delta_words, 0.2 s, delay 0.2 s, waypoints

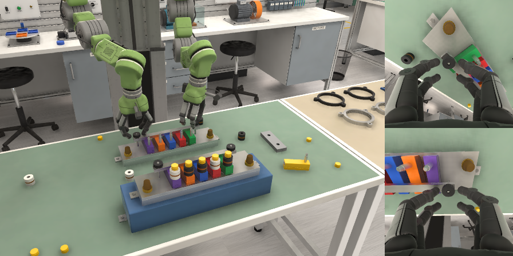R -196 596 965, -5 99 14, -93 0 -37, 34, tips 18 -25 147, 18 25 147, -18 25 147, -18 -25 147. L -4 595 1034, -14 99 5, -37 0 -93, 34, tips 19 25 147, 18 -25 146, -18 -25 147, -18 25 147. Base. Camera 680, 0 52 85, 100 0 0

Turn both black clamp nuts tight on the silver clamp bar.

R left 8 near 8 ccw 42 open 1t500500500i500500500m500499500r500500500 L up 13 near 11 ccw 41 close 1t500501500i500500500m500500500r500500500 B500499500
